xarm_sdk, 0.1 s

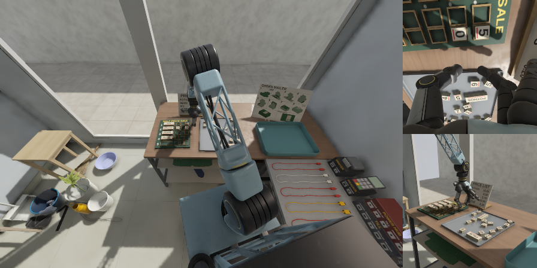R 789 5 76, 4 -2 -100, 93 -37 4, 33, tips 0 -29 175, 30 122 159, 0 27 178, -30 125 157. Camera 12 182 908, 60 -18 -78, -29 -96 0
arm.set_servo_cartesian([789.1, 5.2, 76.4, 177.7, 0.1, 68.3])
arm.set_gripper_position(183)
arm.move_thumb(0.0, -29.0, 175.4)
arm.move_index(30.3, 122.0, 159.5)
arm.move_middle(0.0, 27.0, 177.9)
arm.move_ring(-30.3, 125.0, 156.7)

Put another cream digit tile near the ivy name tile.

arm.set_servo_cartesian([787.2, -53.5, 76.2, 177.7, 0.1, 63.4])
arm.set_gripper_position(188)
arm.move_thumb(0.0, -29.1, 175.2)
arm.move_index(30.3, 125.1, 157.1)
arm.move_middle(0.0, 27.2, 177.8)
arm.move_ring(-30.3, 125.1, 157.1)
